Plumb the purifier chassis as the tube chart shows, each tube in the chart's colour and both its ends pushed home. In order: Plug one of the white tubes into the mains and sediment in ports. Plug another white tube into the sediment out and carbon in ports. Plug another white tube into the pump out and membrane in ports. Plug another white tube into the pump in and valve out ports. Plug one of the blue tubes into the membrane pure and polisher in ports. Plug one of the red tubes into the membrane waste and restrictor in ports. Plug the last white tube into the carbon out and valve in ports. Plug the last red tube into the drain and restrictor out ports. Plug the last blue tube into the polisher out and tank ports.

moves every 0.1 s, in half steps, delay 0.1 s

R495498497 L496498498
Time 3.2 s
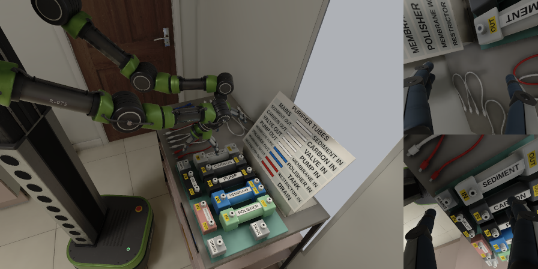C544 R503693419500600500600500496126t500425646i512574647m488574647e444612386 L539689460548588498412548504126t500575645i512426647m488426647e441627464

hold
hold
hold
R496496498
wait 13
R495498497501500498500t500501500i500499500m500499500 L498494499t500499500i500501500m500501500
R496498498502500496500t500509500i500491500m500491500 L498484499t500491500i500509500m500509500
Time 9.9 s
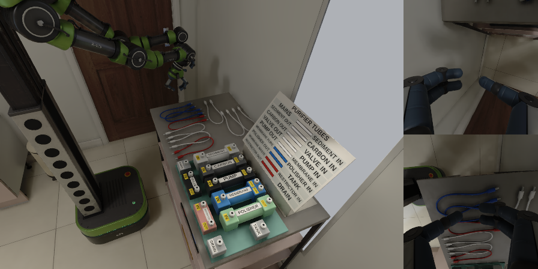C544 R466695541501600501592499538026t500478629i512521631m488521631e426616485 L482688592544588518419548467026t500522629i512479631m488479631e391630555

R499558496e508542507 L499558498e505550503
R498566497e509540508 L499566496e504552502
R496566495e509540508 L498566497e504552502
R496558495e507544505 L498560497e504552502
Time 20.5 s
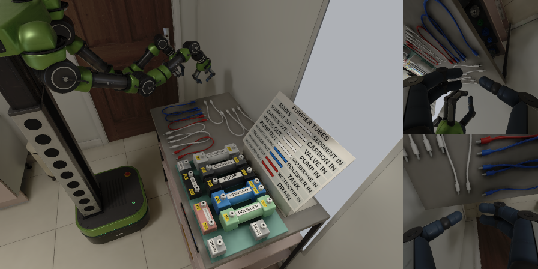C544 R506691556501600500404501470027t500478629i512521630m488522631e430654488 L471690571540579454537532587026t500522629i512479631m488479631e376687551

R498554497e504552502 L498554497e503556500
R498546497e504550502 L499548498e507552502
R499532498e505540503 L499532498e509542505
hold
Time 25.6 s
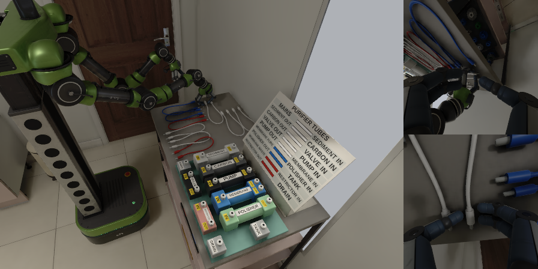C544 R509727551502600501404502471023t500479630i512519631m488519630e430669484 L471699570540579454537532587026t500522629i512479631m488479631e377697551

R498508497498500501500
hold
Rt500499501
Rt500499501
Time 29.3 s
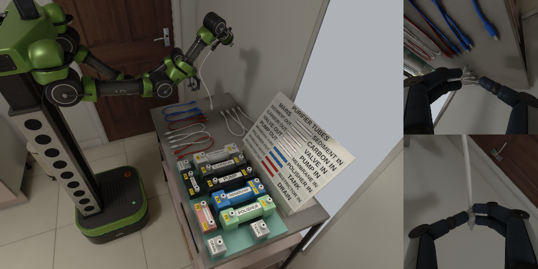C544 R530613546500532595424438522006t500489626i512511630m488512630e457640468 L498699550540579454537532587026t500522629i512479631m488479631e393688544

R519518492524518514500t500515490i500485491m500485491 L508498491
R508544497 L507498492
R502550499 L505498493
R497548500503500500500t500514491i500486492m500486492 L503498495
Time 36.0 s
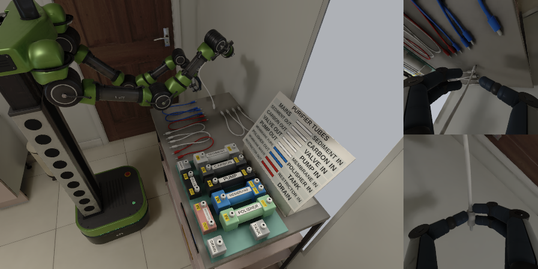C544 R533625545506522597430431520006t500488627i512511630m488512631e454652465 L499699549540580455537531588026t500522629i512479631m488479631e394687543

R496518498
hold
R497504500
hold
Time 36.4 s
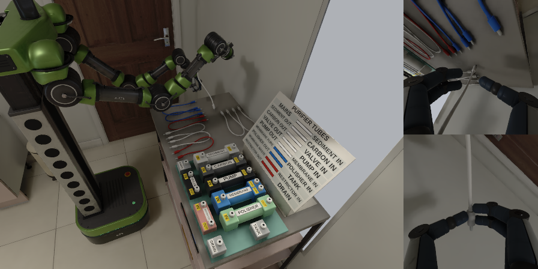C544 R533627545506522597430431520006t500488627i512511630m488512631e453654465 L499699549540580455537531588026t500522629i512479631m488479631e394687543

hold
hold
L505506491498494497500
L515516483495486494500
L523526471490472490500
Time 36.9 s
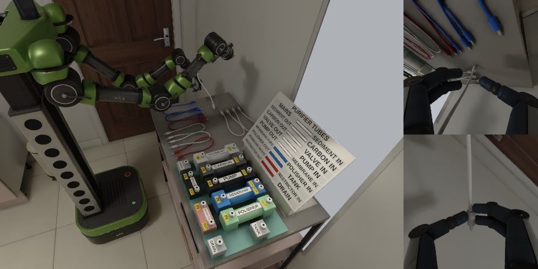C544 R533628545506522597430431520006t500488627i512511630m488512631e453654465 L500699548541579455536532588026t500522629i512479631m488479631e394687542

L531530465486462486500
L533532461482454481500
L534534463483450478500
L531534462483448478500
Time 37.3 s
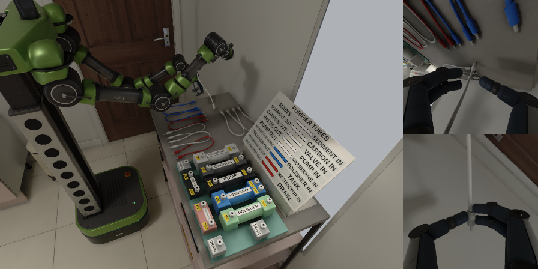C544 R533628545506522597430431520006t500488627i512511630m488512631e453654465 L504704544553574458523535591026t500522629i512479631m488479631e391690540

L531534465481446479500
L531532462481446479500
L534534463481448479500
L538536464483450478500
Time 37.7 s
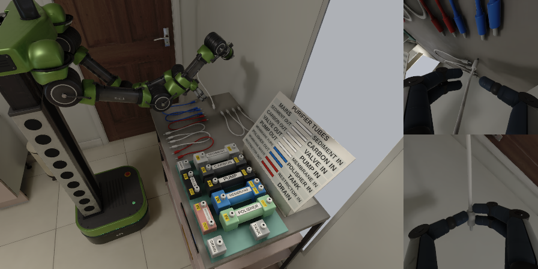C544 R533628545506522597430431520006t500488627i512511630m488512631e453654465 L511710538573562471499544590026t500522629i512479631m488479631e387693533

L543540471484454480500
L546538487489466486500
L542534505
L535524518
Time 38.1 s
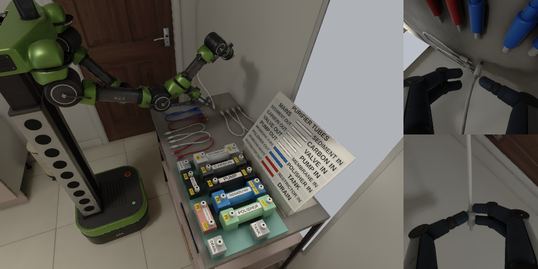C544 R533628545506522597430431520006t500488627i512511630m488512631e453654465 L518716534584552484483552584026t500522629i512479631m488479631e390692530

L525518521
L517510518
hold
hold
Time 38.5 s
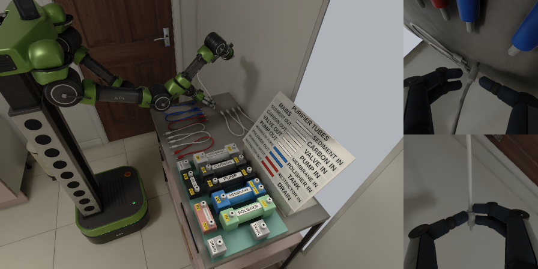C544 R533628545506522597430431520006t500488627i512511630m488512631e453654465 L523719537585552486482553583026t500522629i512479631m488479631e392689531

hold
L498498501
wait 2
L502498499
L506496498
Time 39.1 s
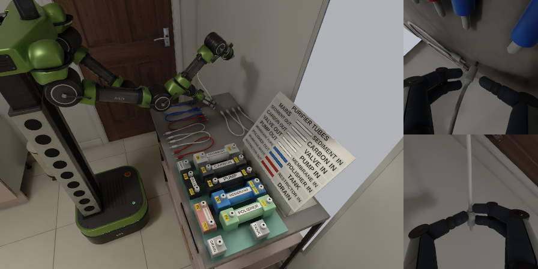C544 R533628545506522597430431520006t500488627i512511630m488512631e453654465 L523719537584552486482553583026t500522629i512479631m488479631e393689531

hold
hold
hold
hold
Lt500495500i500505500m500505500
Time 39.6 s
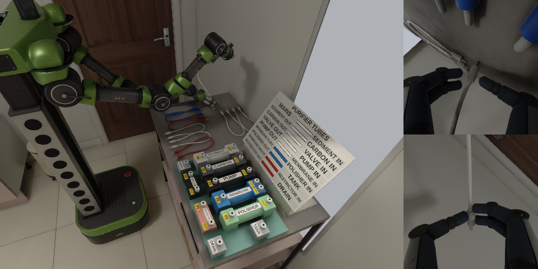C544 R533628545506522597430431520006t500488627i512511630m488512631e453654465 L524719537584552486482553583026t500522629i512479631m488479631e394688531

hold
Lt500495500i500505500m500505500
Lt500495500i500505500m500505500
Lt500495500i500505500m500505500
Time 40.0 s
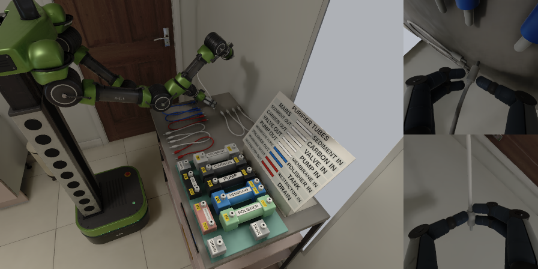C544 R533628545506522597430431520006t500488627i512511630m488512631e453654465 L524719537584552486482553583014t500516629i512485631m488485631e394688531

Lt500495500i500505500m500505500
Lt500495500i500505500m500505500
Lt500501500i500500499m500505500
Li500500499m500505500
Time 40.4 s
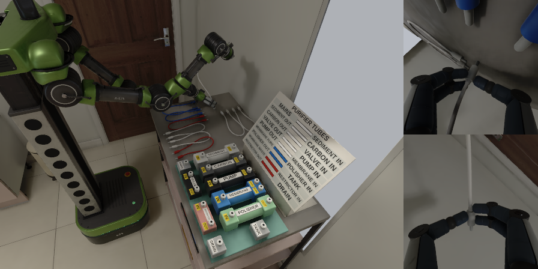C544 R533628545506522597430431520006t500488627i512511630m488512631e453654465 L524719537585552486482553583007t500513630i512487631m488490631e394688531

Lt500501499m500505500
Lt500495498i500503499m500501499
Lt500489494i500507497m500504496
Lt500485490i500512494m500508494
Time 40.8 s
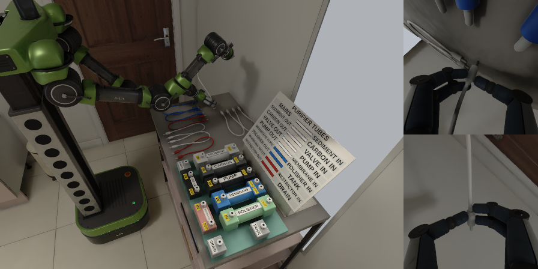C544 R533628545506522597430431520006t500488627i512511630m488512631e453654465 L524719537584552486482553583003t500511629i512487631m488495629e394688531

Lt500486490i500513493m500508494
Lt500488492i500515492m500506497
Lt500487492i500514493
hold
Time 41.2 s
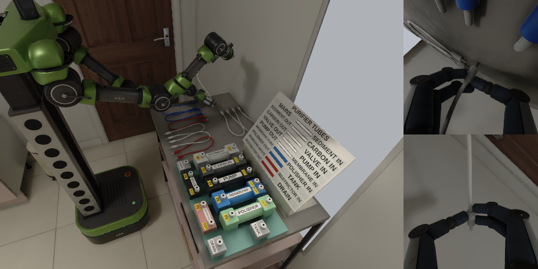C544 R533628545506522597430431520006t500488627i512511630m488512631e453654465 L524719537584552486482553583000t500508627i512486631m488500626e394688531

Li500515493
hold
R492504496502502506500t500514490i500487492m500486492 L497494500t500481484i500521488m500509494
R487512490507504515500t500515490i500486492 L497484500t500479482i500523486m500511492
R475528479514506530500 L499470498
R464542467522508547500 L499454498m500510493
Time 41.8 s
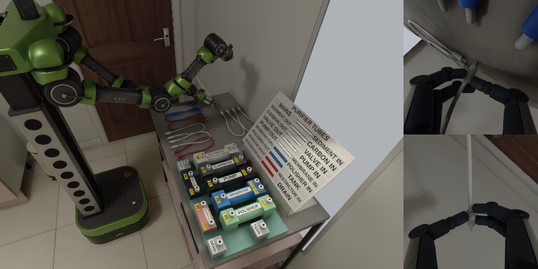C544 R532629544506519598435426519005t500489626i512511630m488512631e453656464 L524717537585551486482553583000t500507627i512486631m488502626e394688531

R452558456527512560500 L497438500500502500500i500524486
R447568450532514569500 L497424500500506500500
R442572446533516573500t500517488i500484490m500483490 L492418503501516504500
R438574445534514578500t500519486i500483489m500482488 L488418504502530509500
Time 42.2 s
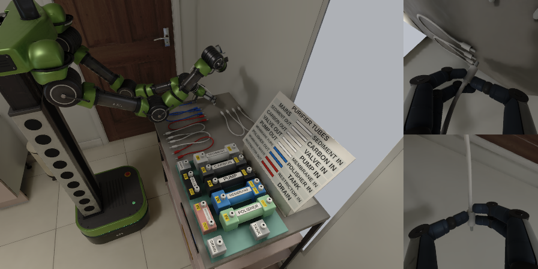C544 R524639537509506599465407509005t500489626i512511630m488512631e447669457 L524707537584552484484552584000t500507627i512486631m488502626e395687531

R436574446534514578500t500520484i500481488m500480487 L485426507502542512500
R436576446532514579500i500481487 L481436505503550513500
R435576447532516579500 L478442502504556512500
R435574447531516580500 L476446501504556512500
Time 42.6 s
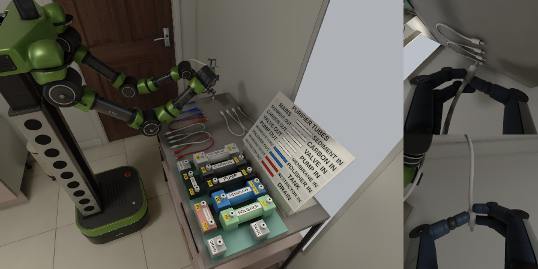C544 R516649529517495598502400495004t500490625i512511630m488512631e440680452 L522698537576557468498551586000t500507627i512486631m488502626e397685534

R433574448531516580500 L472446497503556510500
R435572450531514580500 L471444492503556510500
R435572450531514580500 L468446489505556509500
R436572451531514580500 L469444486503554508500
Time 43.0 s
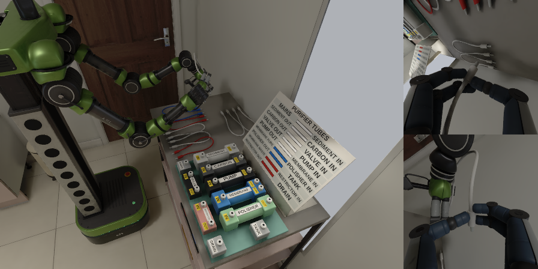C544 R506662520531489594547415475004t500490625i512511630m488512631e424696443 L517689536557562447524550583000t500507627i512486631m488502626e402679540

R436572451529514582500 L468448485505552506500
R435570454529514582500 L469450484504548505500
R435568457528514580500 L472454484504542505500t500482486i500522488m500507495
R439564459527514576500 L474460487501538504500t500485489i500519491m500504497
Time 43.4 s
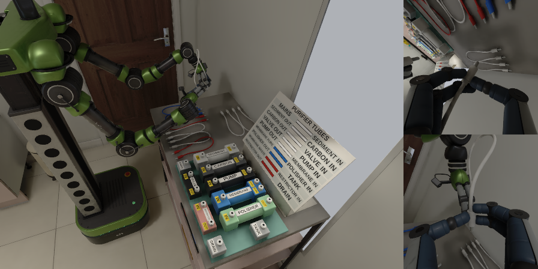C544 R498672514542490590572443460004t500490625i512511630m488512631e412702438 L513682533541565436542549577000t500507627i512486631m488502626e405676542

R446556464524512568500 L478464489501532504500t500488492i500516492m500502498
R452548469520510558500 L480470491501528504500t500491495i500514494m500500499
R463538476516508546500 L484476492501522502500m500500499
R472528481513506536500 L487484493501516502500
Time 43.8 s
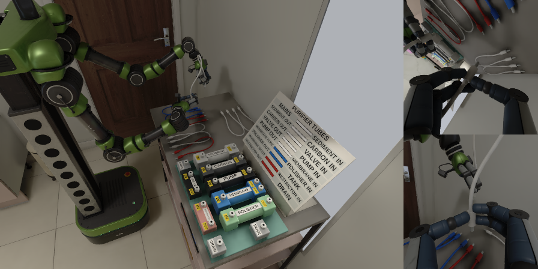C544 R490681508551496586584478450004t500490625i512511630m488512631e398708434 L510677531528566431553549569000t500507627i512485632m488501627e408671544

R480518488 L491488495
R488508494504502512500
L497494500500502500500
R497500500501500502500 L497498500
